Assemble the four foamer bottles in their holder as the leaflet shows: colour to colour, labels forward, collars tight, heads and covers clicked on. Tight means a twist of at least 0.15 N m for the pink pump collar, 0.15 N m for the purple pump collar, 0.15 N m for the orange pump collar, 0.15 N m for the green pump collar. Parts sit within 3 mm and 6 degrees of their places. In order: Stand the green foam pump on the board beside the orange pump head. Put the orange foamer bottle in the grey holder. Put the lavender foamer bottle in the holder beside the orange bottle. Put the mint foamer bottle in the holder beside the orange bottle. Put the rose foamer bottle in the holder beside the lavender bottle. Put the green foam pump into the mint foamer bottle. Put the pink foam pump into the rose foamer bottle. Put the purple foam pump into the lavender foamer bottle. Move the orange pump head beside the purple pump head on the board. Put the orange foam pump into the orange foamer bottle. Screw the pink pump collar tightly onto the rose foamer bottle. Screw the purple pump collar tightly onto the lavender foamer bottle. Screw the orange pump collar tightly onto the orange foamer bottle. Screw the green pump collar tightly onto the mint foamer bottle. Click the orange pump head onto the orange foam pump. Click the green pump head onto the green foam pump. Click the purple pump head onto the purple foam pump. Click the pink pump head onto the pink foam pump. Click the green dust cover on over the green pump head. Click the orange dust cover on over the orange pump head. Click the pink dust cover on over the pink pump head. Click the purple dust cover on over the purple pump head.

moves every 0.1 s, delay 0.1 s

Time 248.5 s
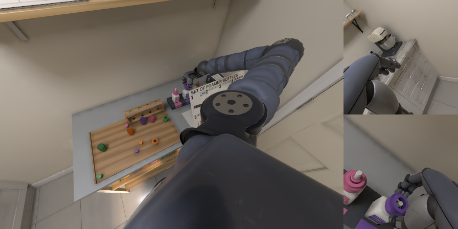C555 R526635409501600500454500589034t515521624i524570625m506569626r490544556l478542551e585545338 L359577203467594510590534474096t515512623i521394624m504394625r487393622l472396602e426529116 E446555

R500502500t502521495
R500505500
R501504500
R501502500
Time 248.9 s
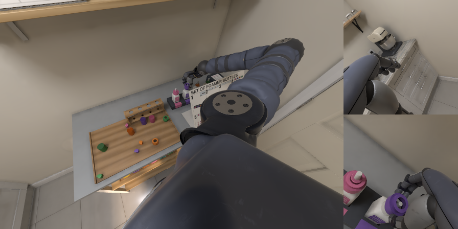C555 R526636409501600500454500589034t515521624i524570625m506569626r490544556l478542551e585546339 L359577203467594510590534474096t515512623i521394624m504394625r487393622l472396602e426529116 E446555

hold
hold
hold
R499503500
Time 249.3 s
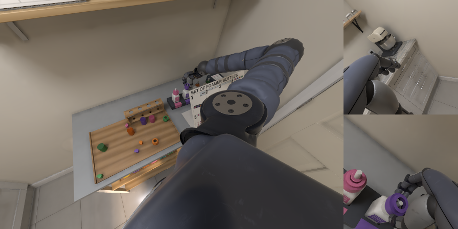C555 R526637409501600500454500589034t515521624i524570625m506569626r490544556l478542551e584546339 L359577203467594510590534474096t515512623i521394624m504394625r487393622l472396602e426529116 E446555

R500507500
R500507500
R500505500
hold
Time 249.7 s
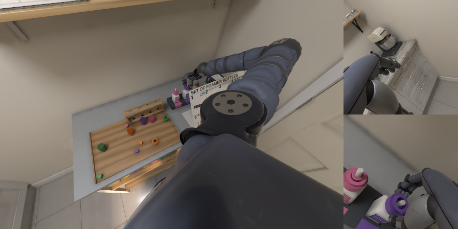C555 R526639409501600500454500589034t515521624i524570625m506569626r490544556l478542551e583546340 L359577203467594510590534474096t515512623i521394624m504394625r487393622l472396602e426529116 E446555

R500501500
R500501500
R500502500
hold
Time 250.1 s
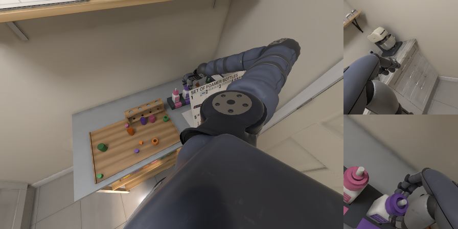C555 R526640409501600500454500589034t515521624i524570625m506569626r490544556l478542551e583546340 L359577203467594510590534474096t515512623i521394624m504394625r487393622l472396602e426529116 E446555

hold
hold
R500502500
R500503499500502500500
R500503499500513500500e501507499 Le500501500
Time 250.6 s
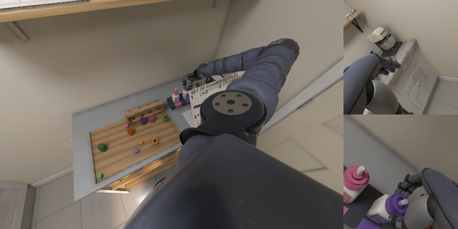C555 R526641409501600500455500589034t515521624i524570625m506569626r490544556l478542551e583547340 L359577203467594510590534474096t515512623i521394624m504394625r487393622l472396602e426529116 E446555

R500501500500525500500
R500501500500530500500
R499501500500537500500
R499501500500546500500
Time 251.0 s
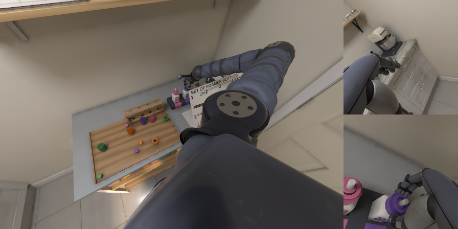C555 R526641409500600500498500600034t515521624i524570625m506569626r490544556l478542551e580549342 L359577203467594510590534474096t515512623i521394624m504394625r487393622l472396602e426529116 E446555

R499501501500551500500
R499501501500552499500
R499501500499553499500
R500501500499553499500
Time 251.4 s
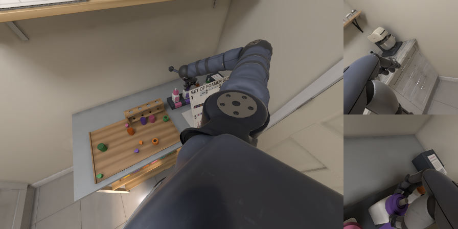C555 R526641410499600500569500572034t515521624i524570625m506569626r490544556l478542551e567552352 L359577203467594510590534474096t515512623i521394624m504394625r487393622l472396602e426529116 E446555

R500502500500553499500e457505520
R500501500500553499500
R499501500499553500500
R499502500499553500500
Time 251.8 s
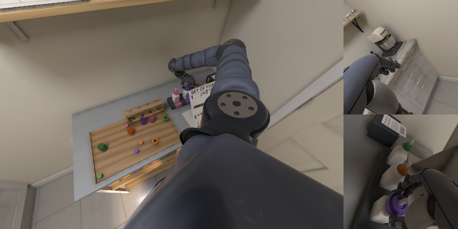C555 R527641410500600501600500501034t514521624i524570625m506569625r490544556l478542551e550555359 L359577203467594510590534474096t515512623i521394624m504394625r487393622l472396602e426529116 E446555

R500501500499553500500e462510508
R500501500500552500500
R499501500500538500500
R499502500499517500500
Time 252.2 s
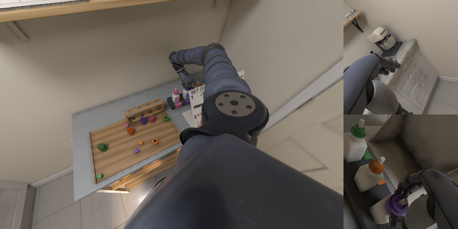C555 R527641409501600500576499435034t514521624i524570625m506569625r490544556l478542551e537560361 L359577203467594510590534474096t515512623i521394624m504394625r487393622l472396602e427529116 E446555

R500501500500504501500
R500501500
hold
R499501501500500500500t503520495i498490498m500491497
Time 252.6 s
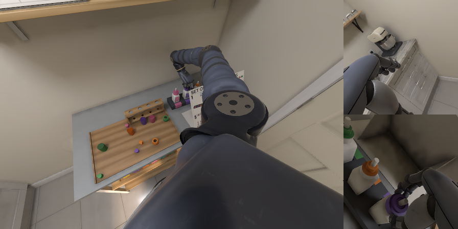C555 R526641409500600500574500432034t514521624i524570625m506569625r490544556l478542551e536560361 L359577203467594510590534474096t515512623i521394624m504394625r487393622l472396602e426529116 E446555

Rt501510498i499495499m500496499
R500501500t500499500i501500500m500500501
Rt500498500i500501500m500501500
Rt500497500i500503500m500503500
